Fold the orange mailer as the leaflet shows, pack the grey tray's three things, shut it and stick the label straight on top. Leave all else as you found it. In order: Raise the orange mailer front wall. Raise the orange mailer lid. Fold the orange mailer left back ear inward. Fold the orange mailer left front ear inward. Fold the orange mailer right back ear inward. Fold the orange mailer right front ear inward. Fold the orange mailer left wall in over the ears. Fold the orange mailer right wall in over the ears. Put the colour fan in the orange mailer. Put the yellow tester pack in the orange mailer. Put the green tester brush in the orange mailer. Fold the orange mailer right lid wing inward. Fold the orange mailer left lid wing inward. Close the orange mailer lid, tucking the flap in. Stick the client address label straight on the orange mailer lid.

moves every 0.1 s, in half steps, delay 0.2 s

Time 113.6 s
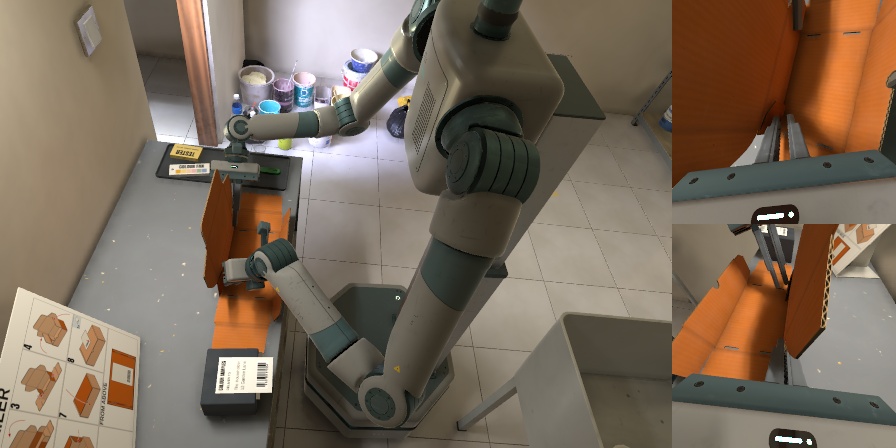C549 R458744446501564423400501499002e537701527 L464744402455584530587533537013e553698321

L529496486499512490500
L536494470497520482500
L534492456494526477500
L521492461495522481500
hold
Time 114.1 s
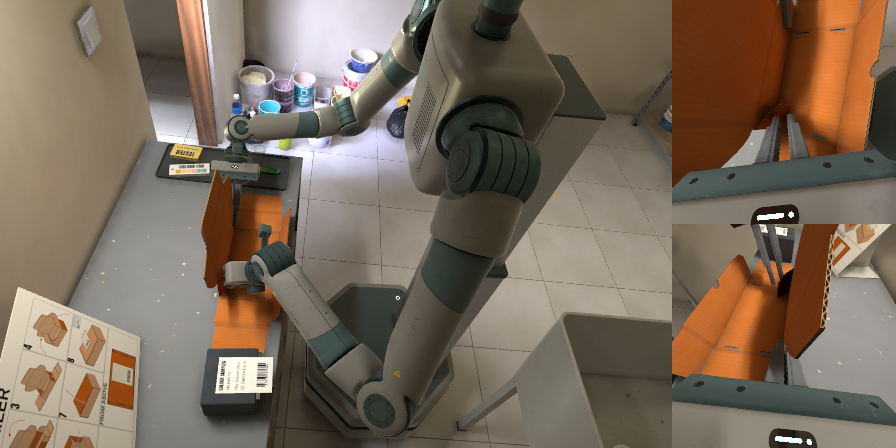C549 R458744446501564424400501499002e537701527 L468743399464587533592527529014e552695317

L507498494
hold
hold
hold
hold
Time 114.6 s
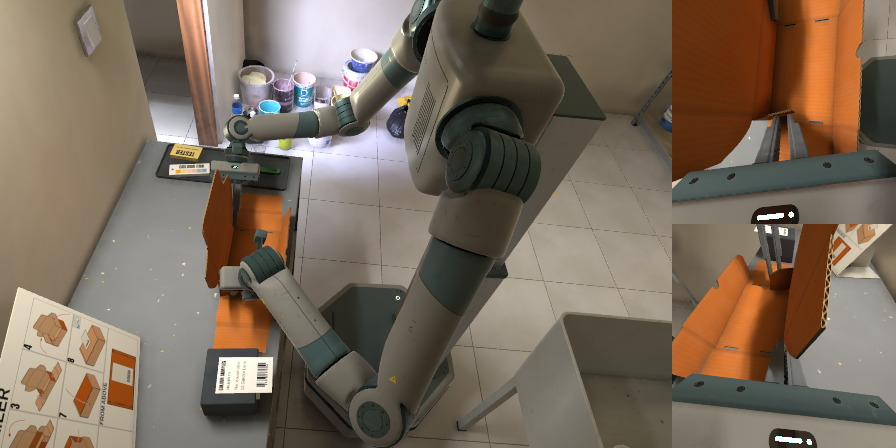C549 R458744446501564424400501499002e537701527 L470743395472590533595521522014e548690311

L512504474494514483486e473482491
L527506443488528468500e450462476
L546506416484532463500
L569506408484528469500
L588508409482516480500
L601508420483508490500
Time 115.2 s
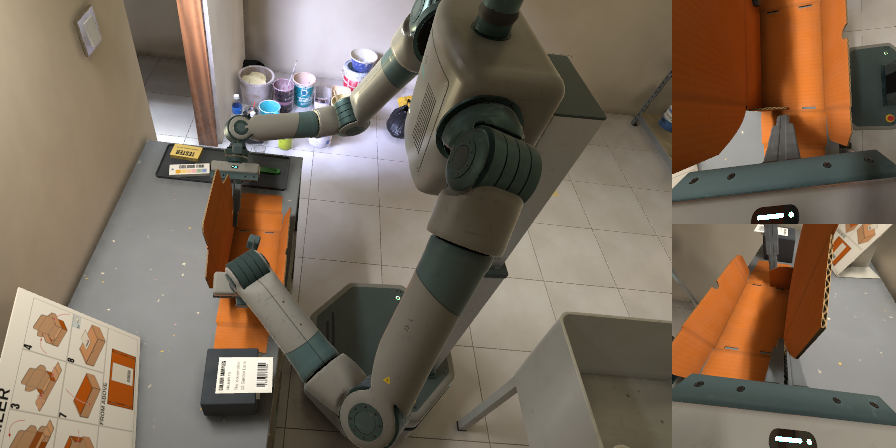C549 R458744446502564424400501499002e537701527 L474744387489595530599509509000e542685308

L610510445
L609508474494500500500
L602508502
L589506526498500499500
L557504551
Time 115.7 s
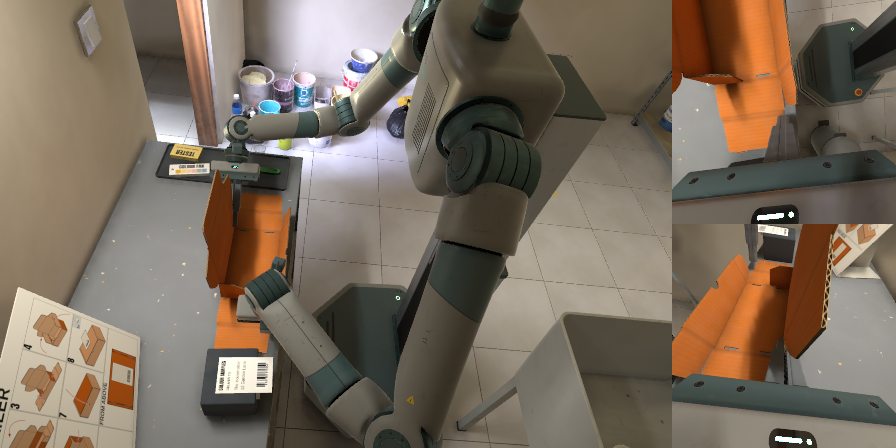C549 R458744446502564424400501499002e537701527 L495746372499598521600501502000e553677295

L518504570
L471502557
L440500532500500500512e453528543
L438498510
L452498504500500500528
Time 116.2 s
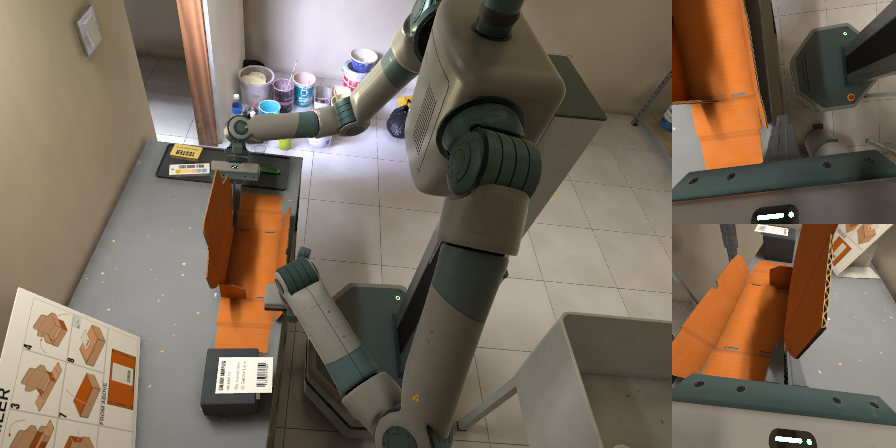C549 R458744446502564424400501499002e537701527 L504747382499598520600500502000e555682300

L466498511
L473498522500500500517
L478498535
L481498544501500502512
L488500551
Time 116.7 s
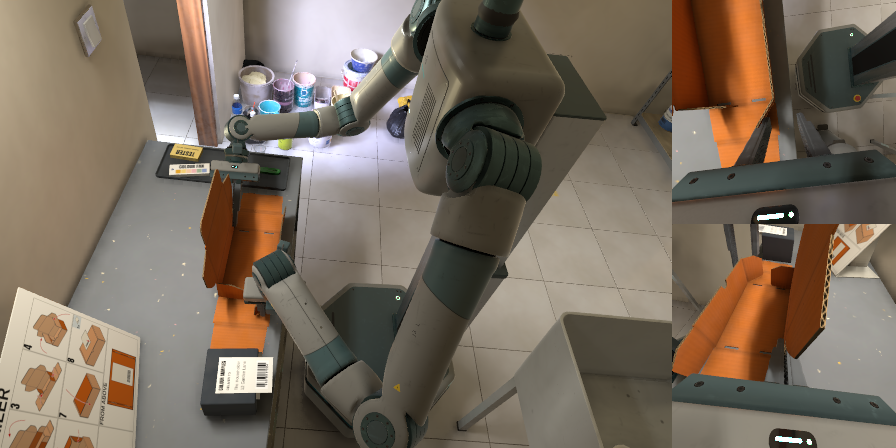C549 R458744446501564424400500500002e537701527 L494747384500598520600500502051e548685305

L491500554501500502503
L495498553500500500500
L495498551500500500483
L497498542
L496498534500500500485
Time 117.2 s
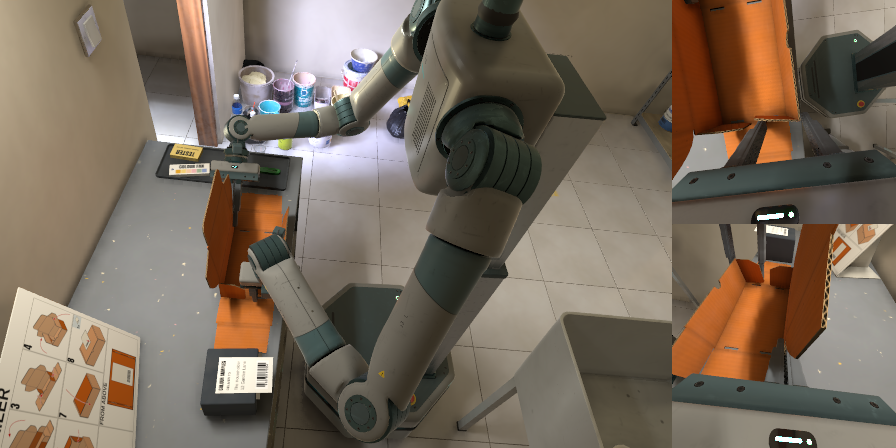C549 R458744446502564424400501498002e537701527 L491748394499598521600500502066e542689314

L503498520
L508498508500500500476
L511498503
L506498500500500500494
L504498501500500500494
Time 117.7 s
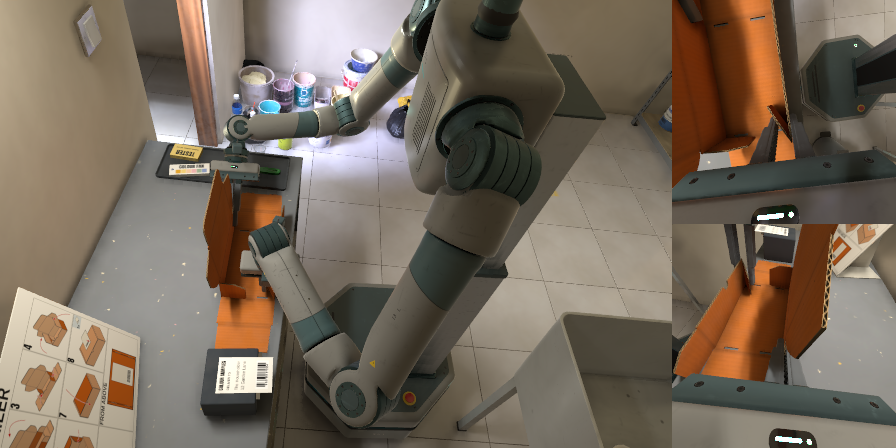C549 R458744447501564424400500499002e537701527 L491747401500598520600500502013e540692319

L501496502500500500517
L495496495
L488494487500500500516
L489492472
L492488461500500500508
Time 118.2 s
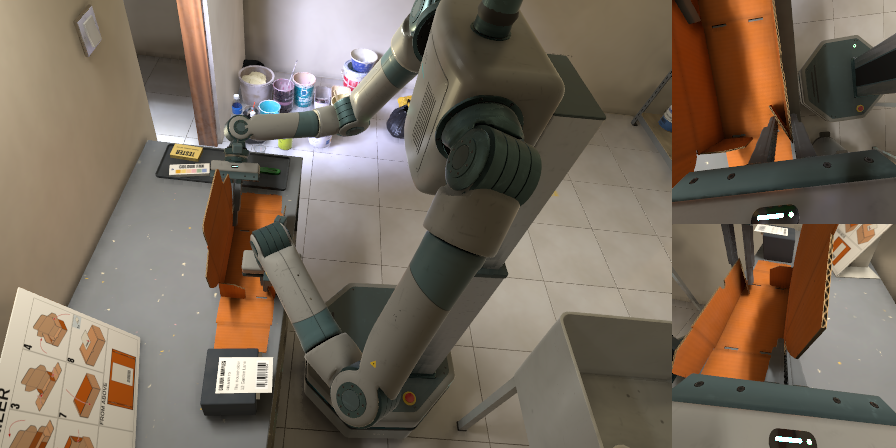C549 R458744447501564423400501499002e537701527 L491747401500598520600500502024e540692319

L501480448
L507472447
L510478460
hold
hold
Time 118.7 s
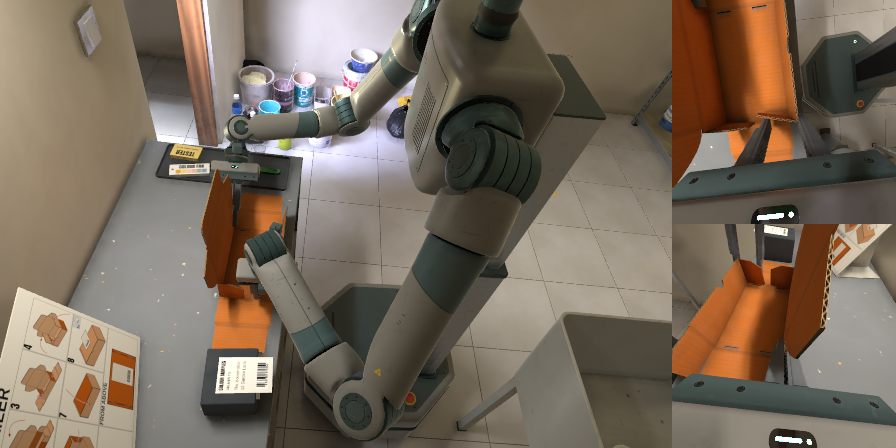C549 R458744446501564424400501499002e537701527 L489744392500598520600500502048e541688312

hold
hold
hold
hold
L484460502500500500525
